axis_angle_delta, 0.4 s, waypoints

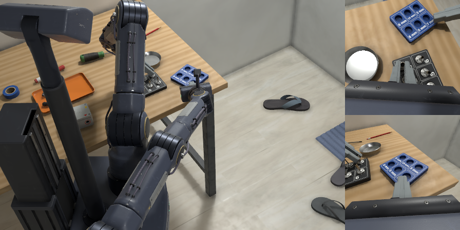R 230 597 27, -20 89 -42, 97 22 0, 0. L 65 666 39, 56 9 -82, 15 -99 0, 9. Camera 339 -767 1256, -10 70 -71, 99 6 -8

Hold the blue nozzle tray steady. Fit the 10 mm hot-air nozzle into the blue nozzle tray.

right position: -0.2 0.0 -0.4; rotation: 0.00 0.89 0.45 0.3
left position: 0.0 0.0 2.0; rotation: 0.41 -0.67 0.62 0.6; gripper: 0.0
